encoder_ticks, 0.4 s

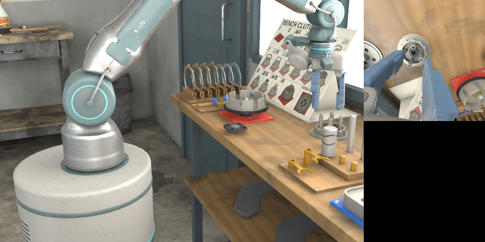R joints 17 35 83 1 62 -55, 623 -181 75, 1 1 -100, -61 79 0, 46. Torso joints 84. Base. Camera -291 -1059 437, 46 83 -31, 87 -49 -3
2245,2443,2990,2057,2751,1421,46,84,0,0,2048

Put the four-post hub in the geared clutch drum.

2245,2446,2990,2058,2749,1423,73,84,0,0,2048
